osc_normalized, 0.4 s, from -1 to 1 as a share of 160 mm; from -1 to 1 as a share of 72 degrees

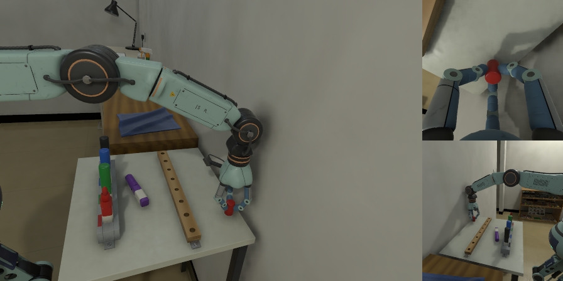R 671 -141 36, 1 0 -100, 98 19 1, 19, tips 0 -17 146, 16 9 146, -15 9 146. Base. Camera 375 -611 519, 36 81 -46, 93 -35 11

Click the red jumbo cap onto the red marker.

[-0.036, 0.005, 0.101, 0.000, 0.000, 0.000, 0.93, 0.000, 0.000, 0.000, 0.000, 0.000, 0.000, 0.000, 0.000, 0.000, 0.000, 0.000, 0.000]
